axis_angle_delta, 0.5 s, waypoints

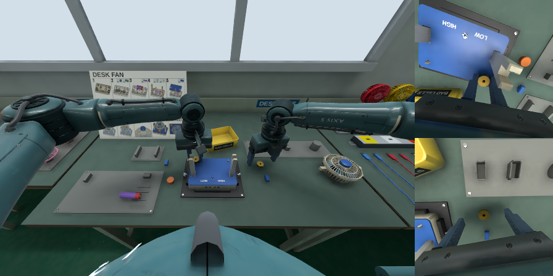R 446 -206 35, -1 -1 -100, 21 -98 1, 88. L 438 42 55, 0 0 -100, -9 100 0, 25. Base. Head 0 42. Camera 113 0 447, 74 0 -67, 0 -100 0

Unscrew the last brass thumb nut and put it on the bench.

right position: 0.0 -0.1 0.5; rotation: 0.00 -0.02 -1.00 21.6; gripper: 11.0
left position: 0.0 0.0 0.0; rotation: 0.05 0.01 1.00 0.7; gripper: 1.3
base: 0.0 0.0 0.0
head: 0.0 -0.1
